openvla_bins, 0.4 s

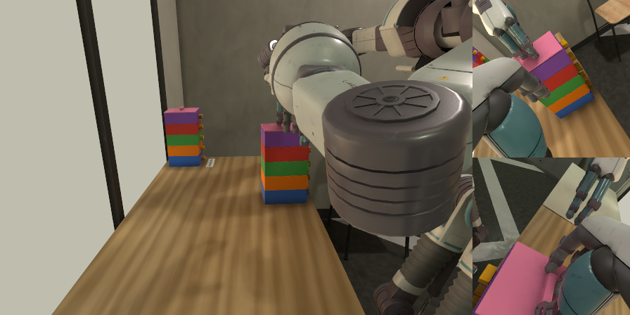R 166 -129 1090, 7 96 29, -1 29 -96, 28, tips 22 26 153, 30 89 155, 6 60 151. L 166 -64 844, 3 95 30, 1 30 -95, 119, tips 22 18 149, 29 -130 153, 5 -136 151. Base. Camera 509, -3 -95 -31

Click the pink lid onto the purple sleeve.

128 135 130 128 128 128 29 126 129 128 128 129 129 128 128 128 128 128 128 128 128 128 255 128 128 128 128 128 128 128 128 128 128 128 128
